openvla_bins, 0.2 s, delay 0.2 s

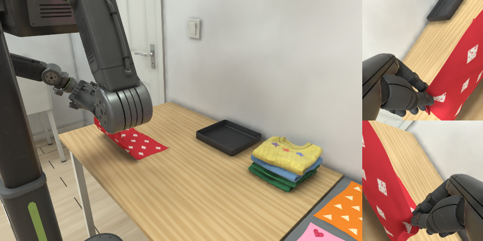R -222 25 916, 16 85 50, 44 -51 74, 0, tips 14 38 105, 18 44 106, 4 39 106, -10 38 103, -23 40 92. L -370 -50 1078, 12 84 54, -92 30 -26, 0, tips 14 -38 105, 18 -46 107, 3 -36 104, -11 -38 102, -23 -40 92. Base. Camera 1311, -1 -91 -42

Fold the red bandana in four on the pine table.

139 127 140 120 126 130 0 128 128 128 128 128 128 128 128 128 128 128 128 128 128 128 137 127 138 125 124 134 1 128 128 128 128 128 128 128 128 128 128 128 128 128 128 128 128 128 128
